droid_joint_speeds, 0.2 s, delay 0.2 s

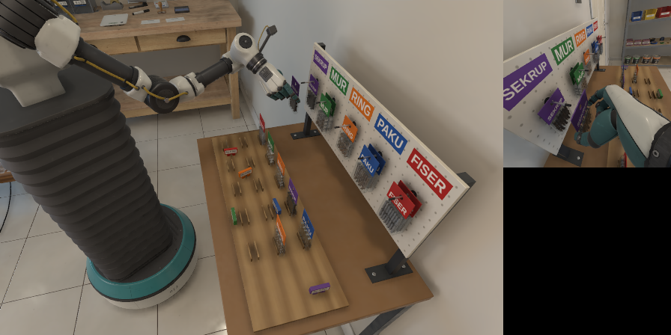R joints 36 6 64 -48 -83 132, 597 -440 233, 61 -36 -71, -51 -86 0, 39, tips 15 11 125, 15 84 126, 6 45 63, -10 43 56, -22 41 51. Torso joints 450. Base. Camera -71 -941 716, 48 51 -71, 72 -69 -1

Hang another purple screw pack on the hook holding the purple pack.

[0.17, 0.03, -0.30, 0.01, 0.11, 0.08, 0.76, 0.000, 0.000, 0.000, 0.000, 0.000, 0.000, 0.000, 0.000, 0.000, 0.000, 0.000, 0.000, 0.000, 0.000, 0.000, 0.000, 0.000, 0.000, 0.00]
